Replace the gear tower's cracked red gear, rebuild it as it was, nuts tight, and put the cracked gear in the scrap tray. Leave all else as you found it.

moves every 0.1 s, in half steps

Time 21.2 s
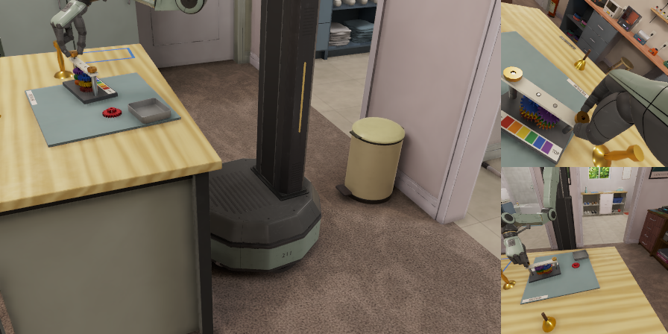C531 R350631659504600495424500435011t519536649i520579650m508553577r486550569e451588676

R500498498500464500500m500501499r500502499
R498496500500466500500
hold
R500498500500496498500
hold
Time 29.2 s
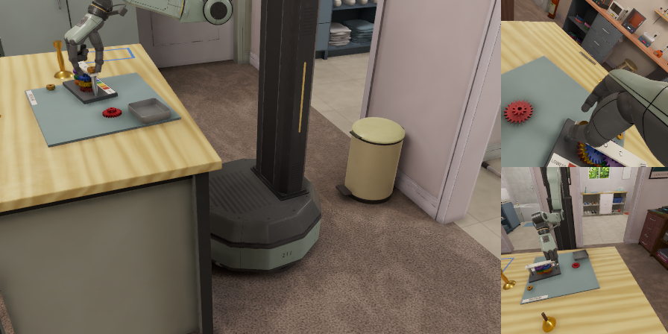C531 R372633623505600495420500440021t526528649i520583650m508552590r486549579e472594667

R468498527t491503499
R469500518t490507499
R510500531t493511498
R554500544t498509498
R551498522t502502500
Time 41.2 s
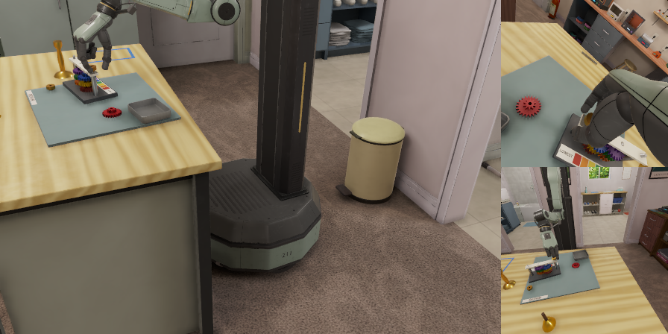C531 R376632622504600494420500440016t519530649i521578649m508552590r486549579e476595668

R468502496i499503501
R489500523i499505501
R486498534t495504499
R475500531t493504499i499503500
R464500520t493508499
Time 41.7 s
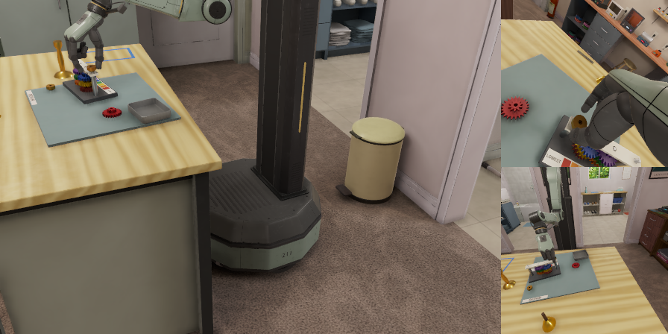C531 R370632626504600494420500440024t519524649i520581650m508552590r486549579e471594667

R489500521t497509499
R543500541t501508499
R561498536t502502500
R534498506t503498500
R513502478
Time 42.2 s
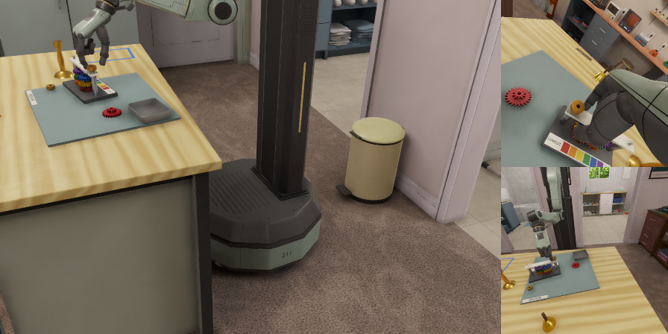C531 R375632633503600494420499440018t518533648i519588651m508552590r486549579e477595669

R515506463i501492499
R527504468i501490499
R537500484i502489499
R520500489i501488498
R485500481
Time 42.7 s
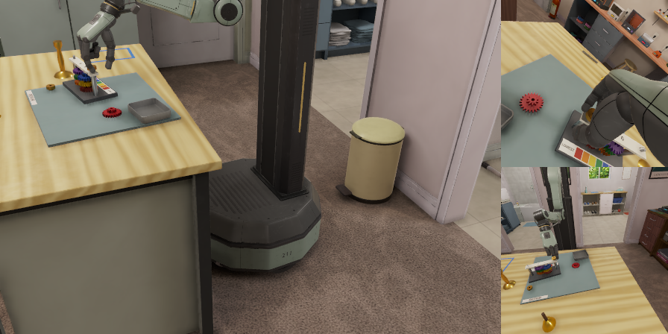C531 R381632626504600495420500439019t520530648i520584650m508552590r486549579e481596669

R464500487i500495499
R465502509i500501500
R478500520i499504501
R493498514i499505501
hold
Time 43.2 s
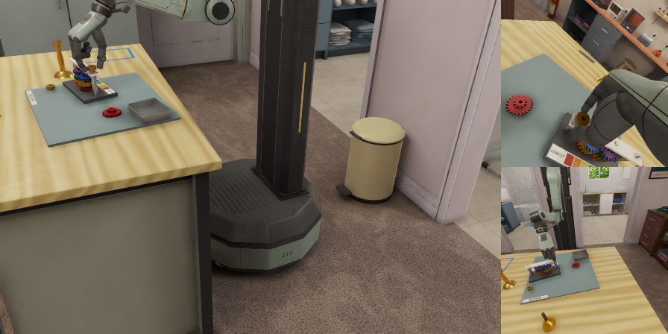C531 R374632627504600494420500439017t520530648i520581650m508552590r486549579e475595668

hold
Ri500501500
hold
Rt500501500i500499500
Rt500504500i500496500
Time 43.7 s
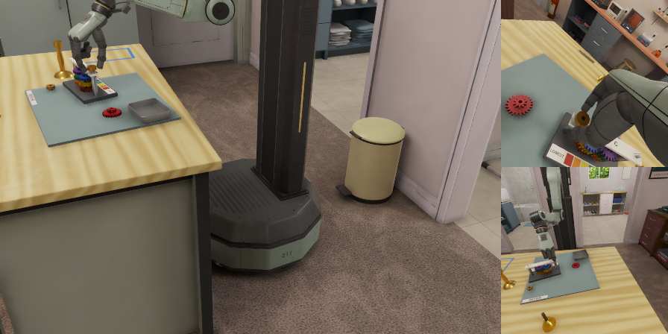C531 R374632627504600495420500440018t520530648i520582650m508552590r486549579e475595668

hold
R500500500t500504500i500496500
Rt500499500i500499500
Rt500505499i501494499m500500499r500500499
Rt501510497i502489497m500500496r500500496
Rt501515496i502485495
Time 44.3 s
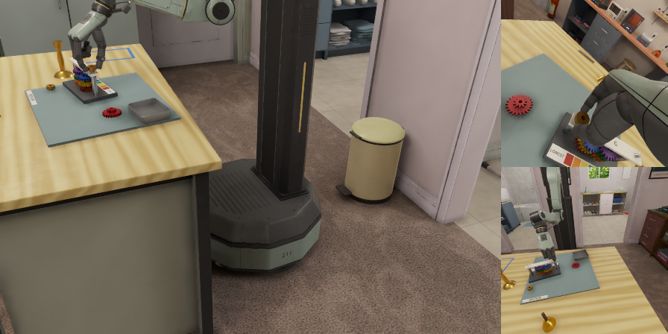C531 R374632627504600494420500440012t520534648i521578650m508552587r486549577e475595668

Rt501513497m500500496r500500496
Rt501514497i502485496m500500496r500500497
Rm500500496r500500497
Rm500500496r500501497
Rm500500496r500501497
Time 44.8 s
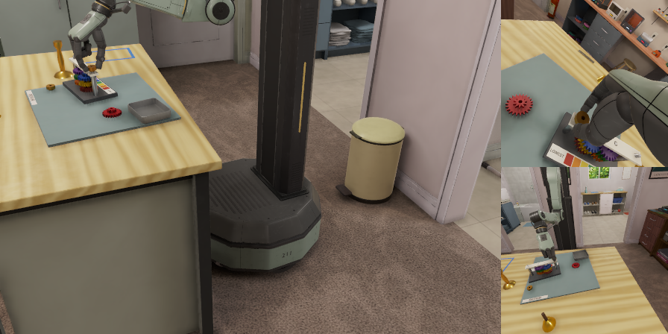C531 R374632627504600495420500440011t520535648i521578650m508552581r486549572e475595668

hold
R500498500500498500500m500500496r500501497
R500494500500494500500
R500494500500482500500
R500494500500470500500m500501498r500501498
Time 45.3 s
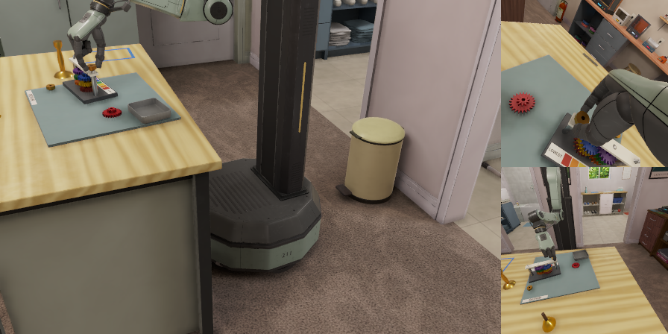C531 R374631627504600495427500432011t520535648i521578650m508552577r486550569e473595668

R500496500500464498500
R500498500500466498500
R500498500500478500500
hold
R500498500
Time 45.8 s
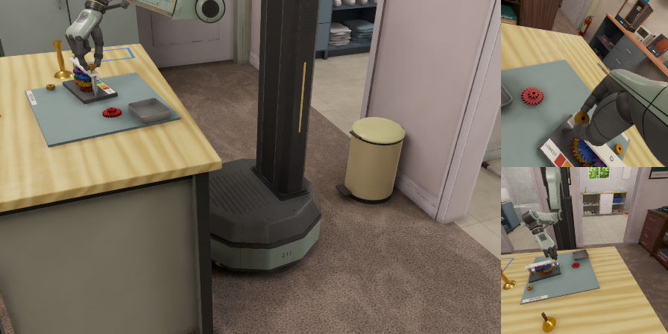C531 R374631627506600496442500418012t520535648i521578650m508553576r486551567e467593668

hold
R500498500t501513496i502487496m500501500
R500490500t501511497i502488497
R504482499500502500500t501510497i501489497
R519480495500506500500t501510498i501490498
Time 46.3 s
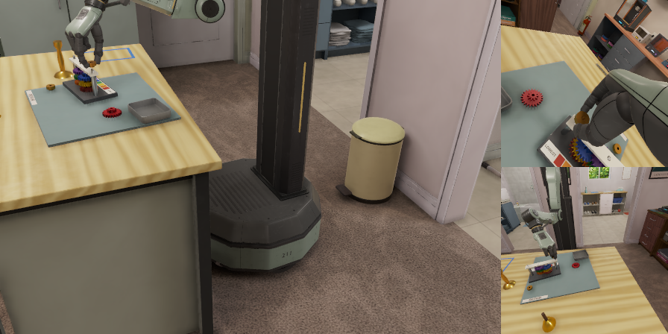C531 R374628627505600496441500419013t520534648i520578650m508554575r486551567e467593668

R541488490500510500500t501509498i501491498
R560512483500514500500
R575538479500516500500t501508498
R578556480500518500500
R570568482500520500500i501491498
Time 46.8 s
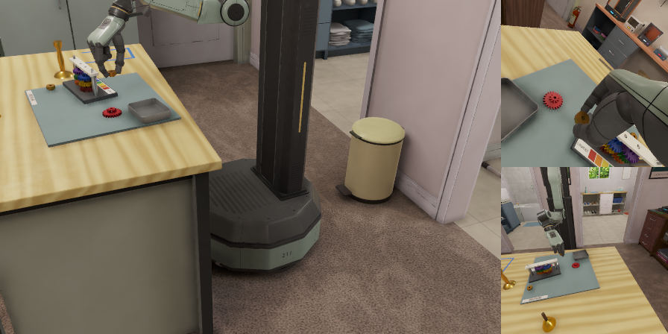C531 R392637622505600495429500429013t520534648i520578650m508554575r486551567e486596670

R556578486500520500500
R545582489500518500500
R527572493500514500500
R512556497498510500500
R504538499498506500500
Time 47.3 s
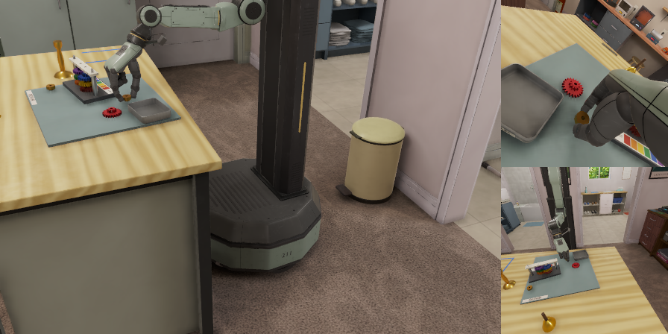C531 R401656619505600494420500440013t520534648i520578650m508554575r486551567e500596675

R500522500
R500510500
hold
hold
Rt500504499i501496499
Rt500499500i500499500
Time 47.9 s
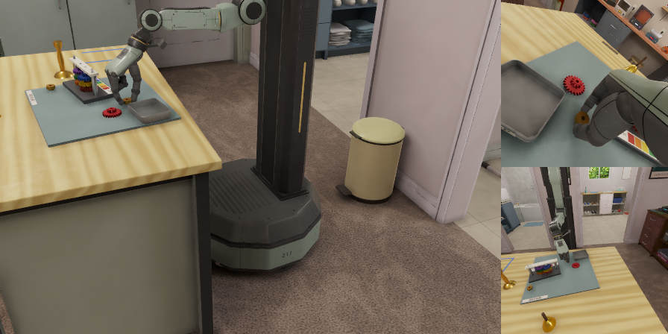C531 R401657619504600494420500440013t520534648i520578650m508554575r486551567e500596675

Ri500501500
R500498500
R500488500t501500500i500502500
R500476500t500499500
R500472500t500495500i499505500m500500501r500500501
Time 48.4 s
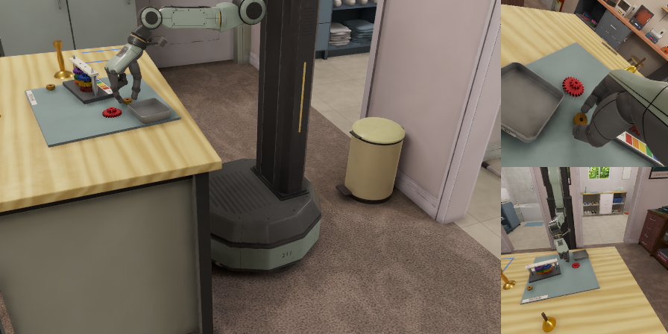C531 R401655619504600494420500440016t520532648i520580650m508554576r486551567e500596675

R500476500t500491500i499508500m500499506r500498506
R500484500t500489500i499511500m500499507r500499506
Ri500509500m500500507r500499506
Rt500495500m500500507r500499506
Rm500499506r500499506
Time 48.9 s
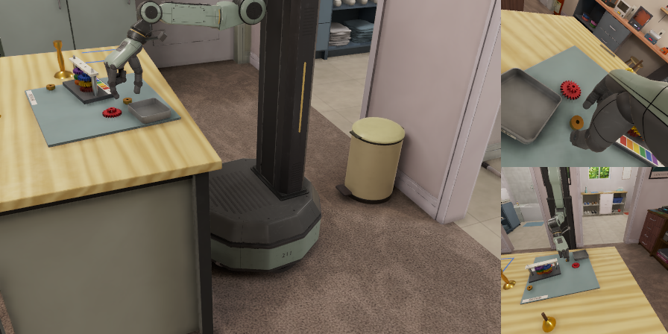C531 R401651620504600494420500440032t520521648i519592650m508554583r486550574e500596675

Rm500499505
Rt500496501i501505501m500499507
Rt499487502i504516502m498506527
Rt500476501i506522501m498533552
Rt500473498i508525498m500560553
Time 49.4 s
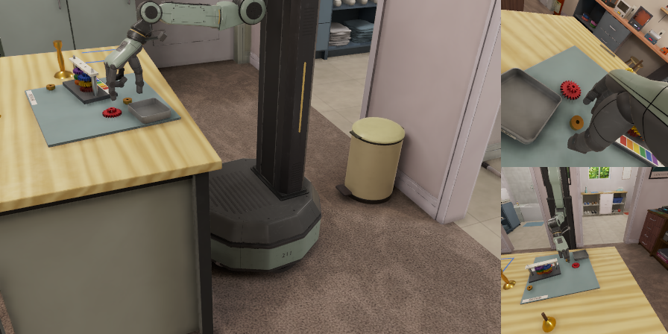C531 R401651620504600494420500440057t519507650i524608652m506558616r486549579e500596675

Rt500480497i505516497m502561534
Ri505510498m501545510
Rm501521501
hold
Rm500503500
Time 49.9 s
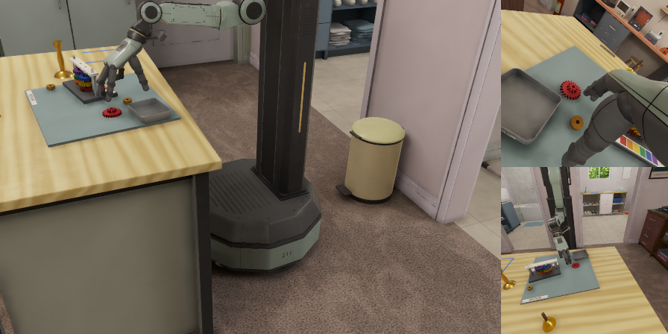C531 R401651620504600494420500440115t519487647i531624650m508625650r486549579e500596675

R500498500t500506501i500499500m500499499
R498486500t500510501i500496500m500495499
R496470501t500512501i500493500m500491500
R493458504t500511500i501493499m500490500
R487454507t500511500m500489500
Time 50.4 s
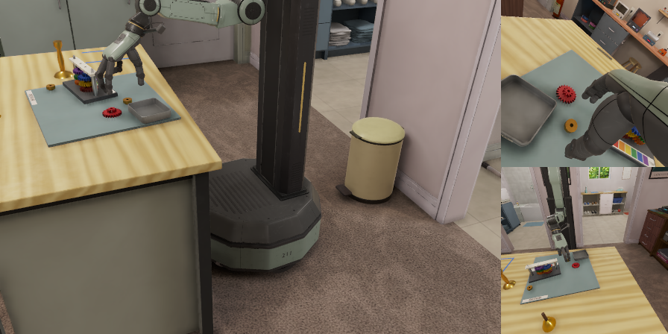C531 R400644620504600494420500440093t519502649i531613651m508615650r486549579e500596674

R482452511t500511500i500494499m500489500
R476454512t500511500i500493499m500489500
R471460516t500511500i500490500m500489500
R466464519t500511500i500490500m500489500
R464468521t500510500i500489500m500489500
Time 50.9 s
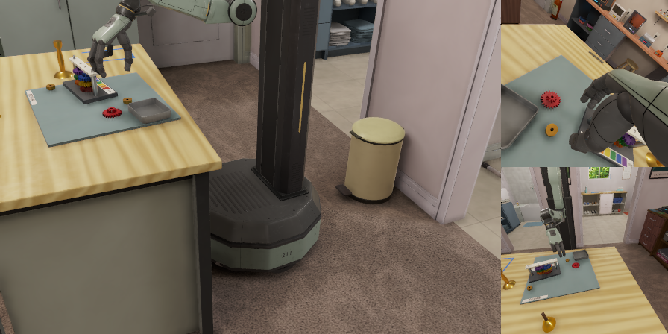C531 R392633625504600494420500440062t519518649i531600650m508598650r486549579e493596672

R460472522t500508500i500489500m500488500
R459476525t500508500i500489500m500489500
R459480525t500501500i500490500m500496500
R456484523t500502500i500495500m500496500
R455488526t500499500i500499500m500499500
